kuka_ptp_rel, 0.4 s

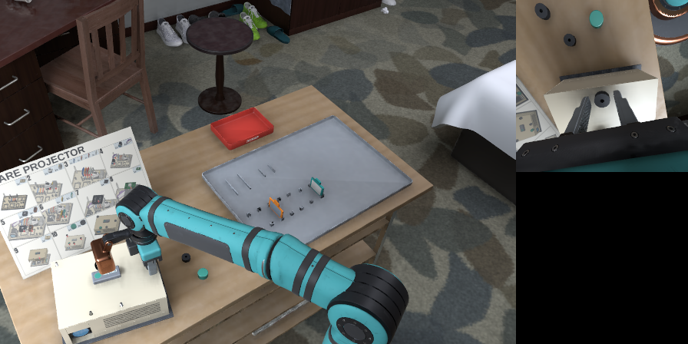R joints -2 -7 112 0 76 -57, 573 21 119, 0 0 -100, -86 50 0, 40. Camera -11 498 1216, 35 -60 -72, -83 -55 6

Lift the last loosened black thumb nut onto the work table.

PTP_REL {A1 -0.06, A2 -0.01, A3 -0.02, A4 -0.20, A5 0.00, A6 47.92}
